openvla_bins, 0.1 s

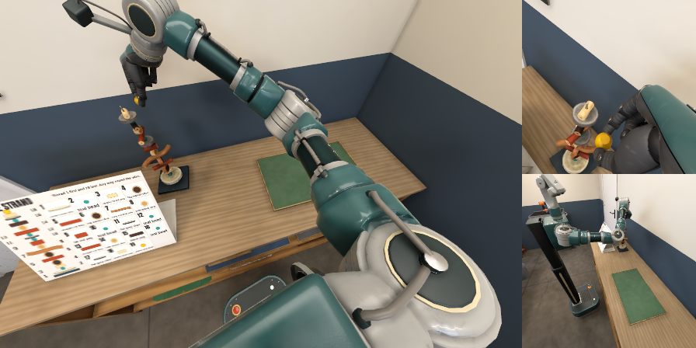R -325 -202 464, -28 74 62, -67 -61 42, 8, tips 15 30 125, 15 62 125, 7 44 71, -10 40 63, -21 40 57. Base. Head -28 55. Camera 687, 0 -57 -82

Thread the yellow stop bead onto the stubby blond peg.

111 126 132 128 131 132 0 128 128 128 128 128 128 128 128 128 128 128 128 128 128 128 128 128 128 128 128
